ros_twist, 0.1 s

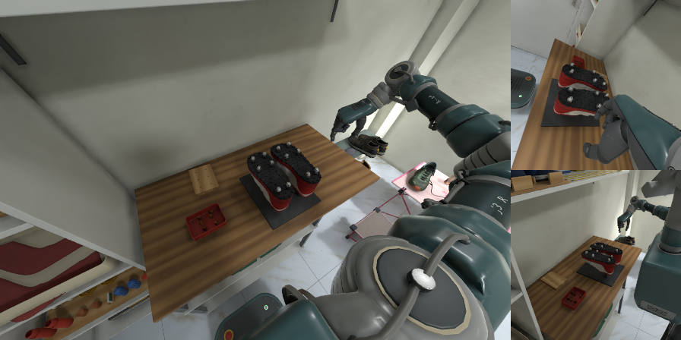R 387 -562 282, -1 1 -100, 48 87 1, 31, tips 15 15 124, 15 79 126, 6 43 74, -10 40 65, -22 39 59. Base. Head -30 49. Camera 119 -46 674, 57 -33 -76, -50 -87 0

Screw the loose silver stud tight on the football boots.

twist: {linear: {x: 0.013, y: -0.067, z: 0.031}, angular: {x: 0.00, y: 0.00, z: 0.00}}
gripper: {position: 0.032}
thumb: {thumb_x: 0.000, thumb_y: 0.000, thumb_z: 0.000}
index: {index_x: 0.000, index_y: 0.000, index_z: 0.000}
middle: {middle_x: 0.000, middle_y: 0.000, middle_z: 0.000}
ring: {ring_x: 0.000, ring_y: 0.000, ring_z: 0.000}
little: {little_x: 0.000, little_y: 0.000, little_z: 0.000}
cmd_vel: {linear: {x: 0.000, y: 0.000}, angular: {z: 0.00}}
head: {pan: 0.00, tilt: 0.00}
